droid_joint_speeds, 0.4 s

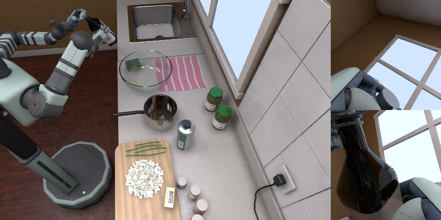R joints 125 2 43 104 18 69 38, 610 64 233, 65 71 -26, 73 -49 48, 62, tips 14 4 105, 17 79 107, 2 78 106, -12 77 103. L joints 71 52 103 118 -32 21 -34, 553 73 355, 30 -91 28, -85 -39 -36, 8, tips 14 -23 103, 14 -47 104, 5 -39 52, -8 -36 47. Torso joints 760. Camera -43 -899 965, 47 34 -81, 60 -80 1

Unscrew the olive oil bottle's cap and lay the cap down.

[-0.33, 0.14, 0.47, -0.06, 0.46, 0.26, -0.04, 0.41, -0.003, 0.000, 0.000, 0.000, 0.000, 0.000, 0.000, 0.000, 0.000, 0.001, -0.002, 0.000, -0.08, -0.12, 0.00, 0.08, -0.27, 0.26, -0.28, 1.00, 0.000, 0.000, 0.000, 0.000, 0.000, 0.000, 0.000, 0.000, 0.000, 0.000, 0.000, 0.000, -0.001]
